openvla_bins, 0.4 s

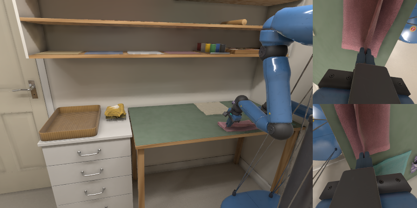R 723 135 1275, -9 73 67, -19 -68 71, 3. L 507 145 1244, -9 73 68, 18 68 -71, 5. Base. Camera 620, 2 -93 -36

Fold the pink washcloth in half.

130 145 126 137 126 130 1 128 144 127 137 128 129 18 128 128 128
